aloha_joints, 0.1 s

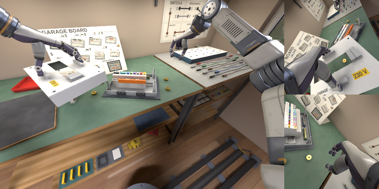R joints 106 34 -78 56 101 -80 -18, 692 -225 142, 0 0 -100, 73 68 0, 37, tips 15 21 124, 24 73 125, 7 73 125, -10 40 66, -21 39 60. L joints 117 67 -78 101 108 -85 2, 490 287 176, 2 -1 -100, -78 63 -2, 96, tips 15 23 117, 22 -114 119, 4 -114 121, -12 -115 117, -28 -107 101. Torso joints 467. Base. Head -2 41. Camera 134 -3 337, 75 -3 -66, -4 -100 0
[2.038, 1.164, -1.362, 1.770, 1.888, -1.478, 0.042, 1.00, 0.015, 0.023, 0.117, 0.022, -0.114, 0.119, 0.004, -0.114, 0.121, -0.012, -0.115, 0.117, -0.028, -0.107, 0.101, 1.854, 0.598, -1.363, 0.971, 1.771, -1.392, -0.323, 0.39, 0.015, 0.021, 0.124, 0.024, 0.073, 0.125, 0.007, 0.073, 0.125, -0.010, 0.040, 0.066, -0.021, 0.039, 0.060, 0.467, 0.000, 0.000, 0.000, -0.036, 0.720]

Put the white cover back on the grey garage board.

[2.073, 1.035, -1.427, 1.793, 1.787, -1.418, 0.286, 1.00, 0.013, 0.002, 0.123, 0.021, -0.099, 0.124, 0.004, -0.105, 0.122, -0.012, -0.110, 0.119, -0.028, -0.107, 0.100, 1.853, 0.600, -1.363, 0.973, 1.771, -1.392, -0.322, 0.39, 0.015, 0.021, 0.124, 0.024, 0.073, 0.125, 0.007, 0.073, 0.125, -0.010, 0.040, 0.066, -0.021, 0.039, 0.059, 0.467, 0.000, 0.000, 0.000, -0.036, 0.720]
